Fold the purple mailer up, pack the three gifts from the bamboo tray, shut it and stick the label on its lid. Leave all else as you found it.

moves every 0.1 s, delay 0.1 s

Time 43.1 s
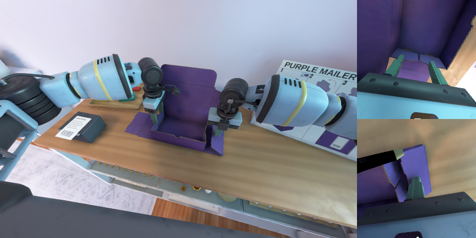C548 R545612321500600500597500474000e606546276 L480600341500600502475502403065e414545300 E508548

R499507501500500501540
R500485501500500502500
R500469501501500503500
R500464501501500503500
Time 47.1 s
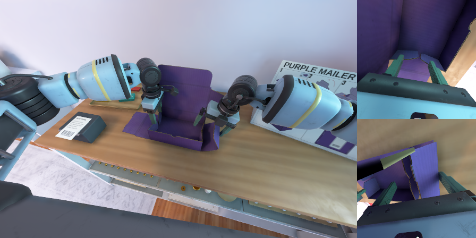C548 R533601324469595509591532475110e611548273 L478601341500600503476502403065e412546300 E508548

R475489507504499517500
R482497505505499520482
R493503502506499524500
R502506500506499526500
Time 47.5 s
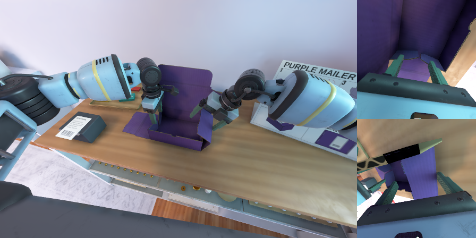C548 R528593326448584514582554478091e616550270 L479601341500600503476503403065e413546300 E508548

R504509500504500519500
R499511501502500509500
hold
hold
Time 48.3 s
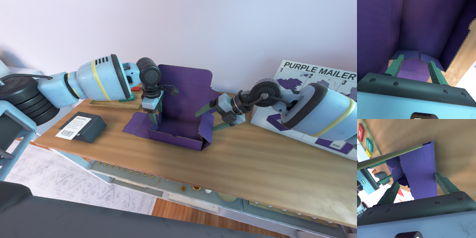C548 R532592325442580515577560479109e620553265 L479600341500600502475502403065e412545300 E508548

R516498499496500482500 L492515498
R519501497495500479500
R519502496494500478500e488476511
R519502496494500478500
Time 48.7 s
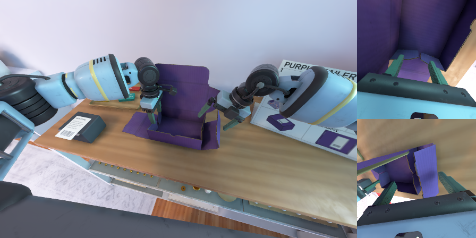C548 R539592323468594509591533476110e616544270 L478600341501600502475502403065e411546299 E508548

R518501497495500480500
R511501499497500488500
R504501500
R501501501499500499500
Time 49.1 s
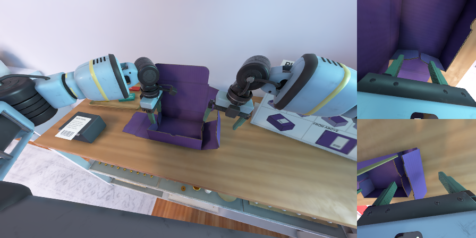C548 R545592322486599504596515474110e613539272 L478600341501600502475502403065e411546299 E508548

hold
hold
hold
hold
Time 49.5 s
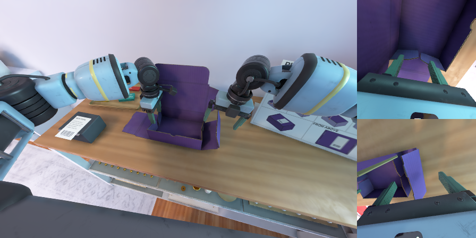C548 R545592322486599504596514474110e612539272 L478600341501600502475502403065e411546299 E508548

R498502501
hold
R499502501
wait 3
L499516497
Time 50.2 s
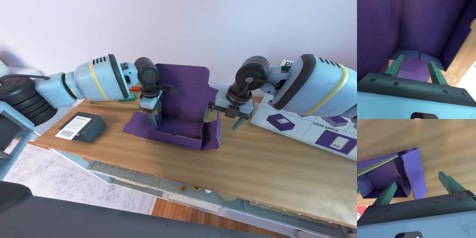C548 R544593322486599504596514474110e612539273 L478600341501600502475502403065e411546299 E508548

L501516496
L500515496
hold
hold
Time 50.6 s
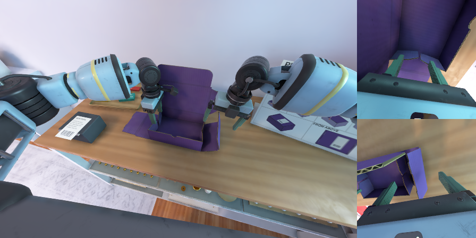C548 R544593322486599504596514474110e612539272 L479600341501600502474502403065e412546300 E508548

R486516501501500505500
R475532501503500509500
R478538502502500507500
R487532504
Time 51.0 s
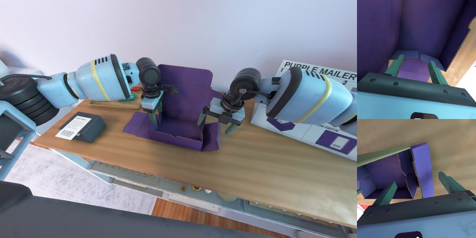C548 R537603322478597506594523475110e611546273 L479600341500600502475502403065e412546300 E508548

R489521504500500501500
R488507504501500502500
R485491505502500506500
R481480506502500510500
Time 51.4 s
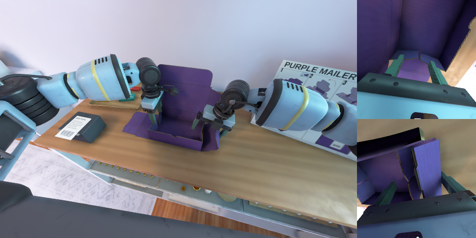C548 R532606323474596507593527475110e609549275 L478600341500600502475502403065e412546300 E508548

R479477507502500511500
R479480506503500511500e500497500
R484485505504500513500
R491490504504500516482
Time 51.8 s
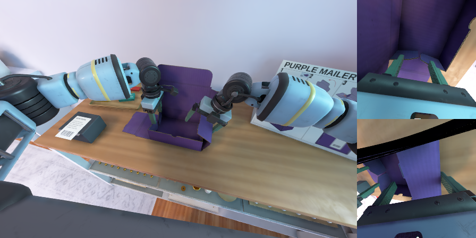C548 R524598326458590512587544477110e609549274 L478601341500600502475502403065e412546300 E508548

R501494501505500520500
R507495499506500522500
R506497499504500515500
hold
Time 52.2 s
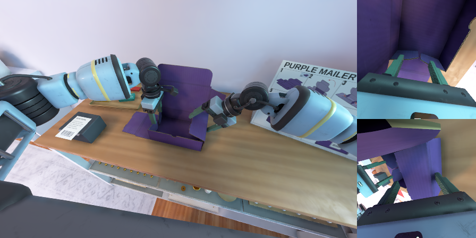C548 R525596325436575517572566481092e619557266 L478601341500600503475503403065e412546300 E508548

hold
hold
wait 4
R501501502
hold
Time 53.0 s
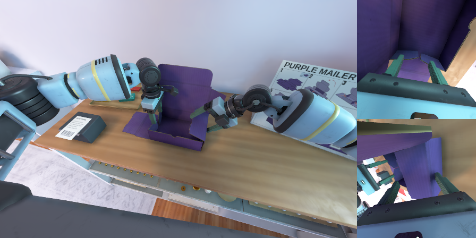C548 R526596325436574517572567481092e619558265 L479601341500600503475503403065e412546300 E508548

hold
hold
R498500502501500504496 L499515497497500500506
R497501502502501506472
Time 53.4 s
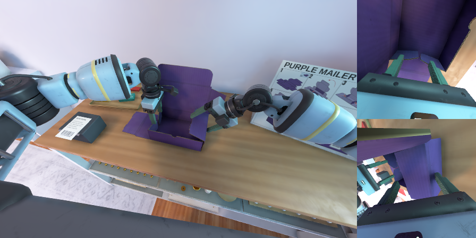C548 R526596325434573518570568481089e619558265 L479601341501600502475502403066e412546300 E508548

R500506501499501498500
R500510500496500488485
R497512501494500479500
R496512502494500474496
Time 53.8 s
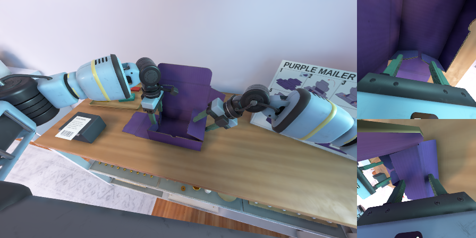C548 R526599325446583515580556477061e616555269 L479600341501600502475502403070e412546300 E508548

R497512503497501471500e464472529
R497513504502501470497 L497516497
R499513505508502472500
R500513507513503476497
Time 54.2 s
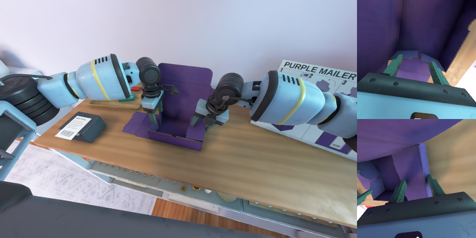C548 R526603326486597517595518476055e601544279 L479600341501600502475502403070e412546300 E508548

R501514508516504480500
R501515508516504484500 L497516497498500501500
R500511505511502490500
hold
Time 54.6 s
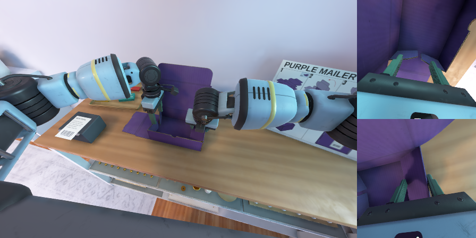C548 R527607328509593536596501473052e594541282 L479600341501600502475502403070e412546300 E508548

hold
hold
R502511503508500498500
R504518505515500496493
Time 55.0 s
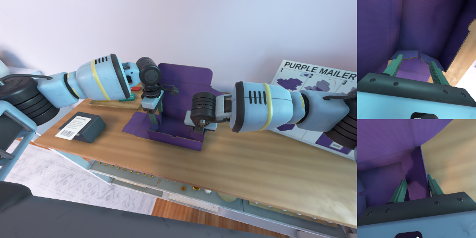C548 R527609328512590542596500473052e592542283 L479600341501600502475502403070e412546300 E508548

R507515502512500497500
R509507499504500499479
R510503499
R510500499500501500490
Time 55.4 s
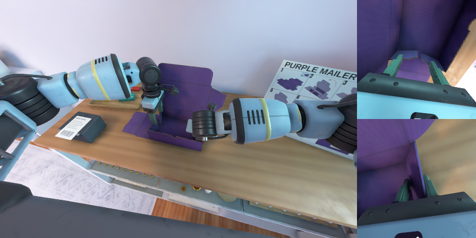C548 R530613328514585551597500474029e594544282 L479600340501600502475502403069e413545300 E508548

R508500500501501500490
R507500500500501499490
R505499501500500499490
R504500501500500499490
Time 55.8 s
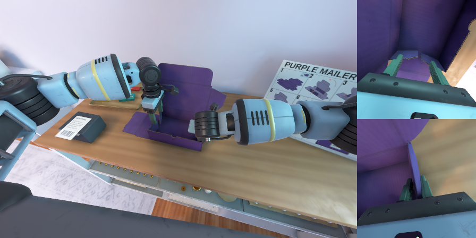C548 R531613327514585551596501473018e595544282 L479600340501600502475502403069e413546300 E508548

R502500502501500499492
R502500502500500499493
R500499502500500499494
R500500502500500499495
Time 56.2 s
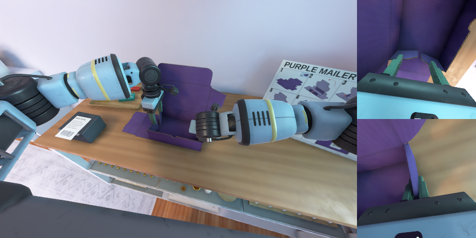C548 R532613327514585551596500473010e596544282 L479600341501600502475502403069e412546300 E508548

R500500502500500500495
R499500503500500500495
R499500503500501500495
hold
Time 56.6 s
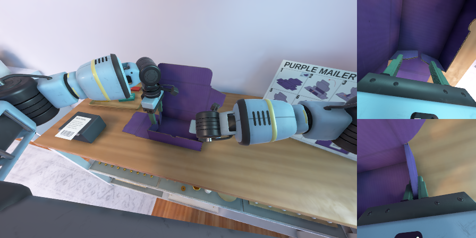C548 R532613327514585551596500474009e596544282 L479600341501600502475502403069e412546300 E508548

R499500502
hold
hold
R499503502501500500507
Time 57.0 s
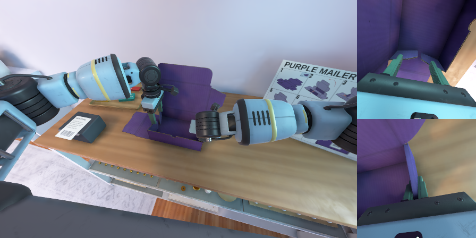C548 R532613327514585551596500473008e596544282 L479600341501600502475502403069e412546300 E508548

R499505502
R499507502
R499510502
R499513502
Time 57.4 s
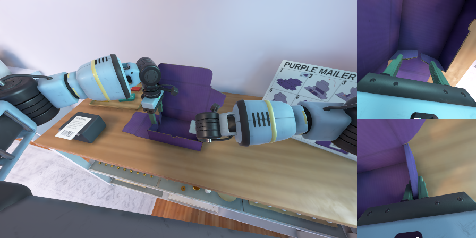C548 R532614328514584552596500474009e596544282 L479600341501600502475502403069e412546300 E508548

R499515502
R499518502
R500519502
R500519502
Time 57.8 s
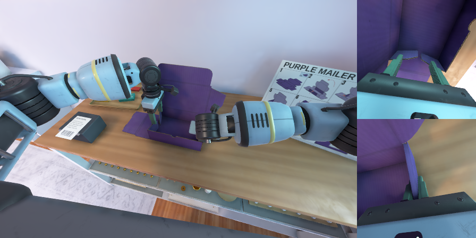C548 R532614328514584552596500473009e596545282 L479600341501600502475502403069e412546300 E508548

hold
R499518502499500500500
hold
hold
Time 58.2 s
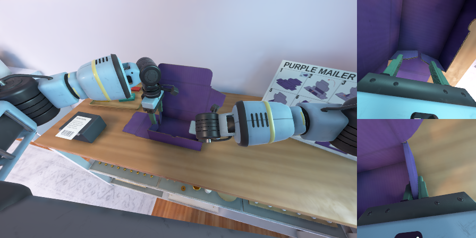C548 R532615328514585551596500473009e596545282 L479600341501600502475502403069e413546300 E508548

hold
hold
hold
R500515503500500500490
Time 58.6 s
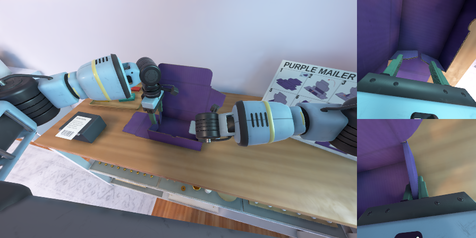C548 R532615328514585551596500473009e596545282 L479600341501600502475502403069e413546300 E508548

R500512503 L497514497
R500510503 L497501498
R500508503 L495488498498498501460
L485483500500488500460
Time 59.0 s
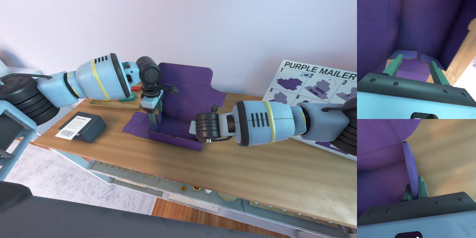C548 R532615327514585551596500473009e596545281 L478598340500600500476500403064e412545300 E508548

R500508502 L473486502500477500460e479491492
L464494503500470499460e473494489
L461499504500467500465e472498487
L461506506499465500500e476502488
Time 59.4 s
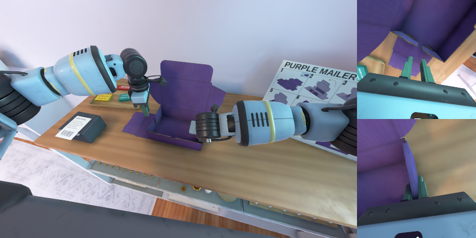C548 R532615328514585551596500473009e596545281 L464594340500600501517501401007e402542295 E508548

L464511508499464500500
L467518509500464500500
L469521511500464500500
L470523512500464500500
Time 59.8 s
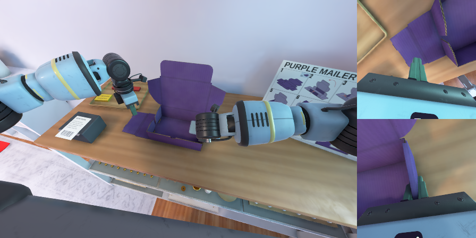C548 R532615328514585551596500473009e596545281 L449600344500600500566500425000e394546290 E508548

L472524513500464500500e492508494
L472525513500464501500e493508494
L474523512500467501500e495507496
L483516507500479500500
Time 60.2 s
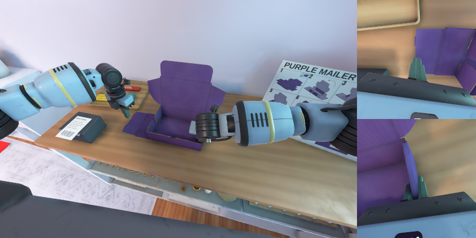C548 R532615328514585551596500473009e596545281 L437611349500600500595500468000e391549288 E508548

L494505503
L500501501500499500500
hold
L500503501
